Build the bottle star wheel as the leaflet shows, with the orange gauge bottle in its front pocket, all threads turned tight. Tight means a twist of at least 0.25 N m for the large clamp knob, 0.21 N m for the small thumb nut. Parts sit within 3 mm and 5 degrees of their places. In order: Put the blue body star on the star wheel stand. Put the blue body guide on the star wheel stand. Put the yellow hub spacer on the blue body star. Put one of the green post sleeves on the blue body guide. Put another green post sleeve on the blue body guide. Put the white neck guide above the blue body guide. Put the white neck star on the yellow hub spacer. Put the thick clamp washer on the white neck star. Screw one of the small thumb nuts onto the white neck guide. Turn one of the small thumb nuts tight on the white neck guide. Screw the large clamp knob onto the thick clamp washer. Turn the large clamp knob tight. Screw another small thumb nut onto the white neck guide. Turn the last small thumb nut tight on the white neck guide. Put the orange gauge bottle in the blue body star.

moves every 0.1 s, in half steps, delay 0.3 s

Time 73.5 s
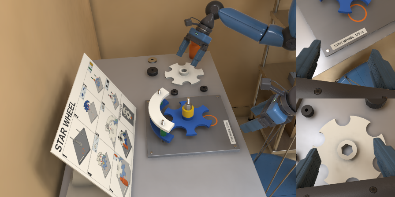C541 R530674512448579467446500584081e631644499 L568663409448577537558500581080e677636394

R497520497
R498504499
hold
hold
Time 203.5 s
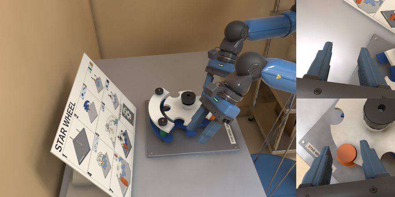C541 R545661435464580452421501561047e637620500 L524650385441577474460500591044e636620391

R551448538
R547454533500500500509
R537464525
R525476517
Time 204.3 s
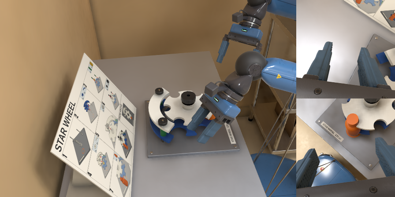C541 R564640451464580452421501561094e656617508 L524650385441576474460500591044e636620391

hold
hold
hold
hold
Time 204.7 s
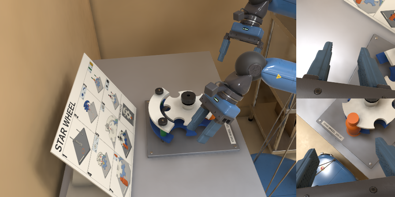C541 R564639451464580452421501561094e656617508 L524650385441577474460500591044e636620391

hold
hold
hold
hold
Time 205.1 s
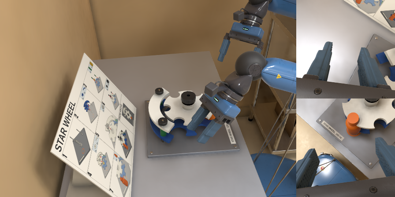C541 R564639451464580452421501561094e656617508 L524650385441576474460500591044e636620391

hold
hold
hold
hold
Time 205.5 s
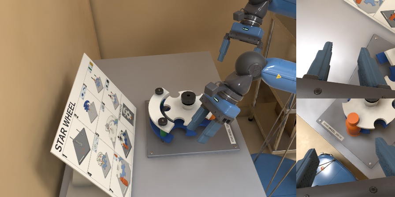C541 R564639451464580452421501561094e656617508 L524650385441577474460500591044e636620391

done
